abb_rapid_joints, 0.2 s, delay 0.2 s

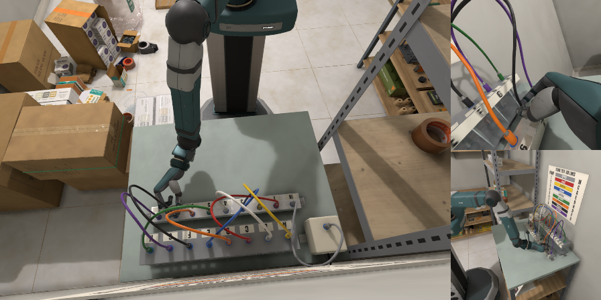R joints 20 77 88 -60 78, 724 -197 59, 89 31 -34, 33 -94 0, 0, tips 15 35 124, 16 56 126, 6 44 74. Torso joints 707. Base. Camera 884 -10 827, -44 -3 -90, -1 100 -3
MoveAbsJ [19.5,77.2,88.2,-59.7,77.7], vmax, fine, tool0;
g_MoveTo 0.0;
Set_thumb [15.1,35.1,124.4];
Set_index [16.2,55.9,126.1];
Set_middle [6.4,43.7,74.2];
Set_torso [707.4];
Set_base [0.0,0.0,0.0];

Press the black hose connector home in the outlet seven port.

MoveAbsJ [19.5,77.2,88.3,-59.7,77.7], vmax, fine, tool0;
Set_thumb [16.2,46.8,121.3];
Set_index [18.2,44.9,122.1];
Set_middle [6.4,43.8,70.1];
